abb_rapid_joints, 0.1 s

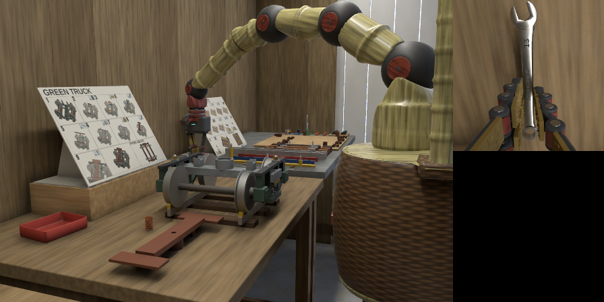R joints 25 57 17 49 0 57 70, 751 -329 63, 0 0 -100, -100 9 0, 12. Torso joints 259. Base. Camera 62 1103 364, 37 -92 -16, -93 -37 -1
MoveAbsJ [24.7,56.6,16.9,49.4,0.3,56.5,70.4], vmax, fine, tool0;
g_MoveTo 11.9;
Set_torso [258.9];
Set_base [0.0,0.0,0.0];

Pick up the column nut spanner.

MoveAbsJ [24.1,48.9,19.8,56.4,-0.2,54.7,50.9], vmax, fine, tool0;
g_MoveTo 0.0;
Set_base [0.0,-0.1,0.0];
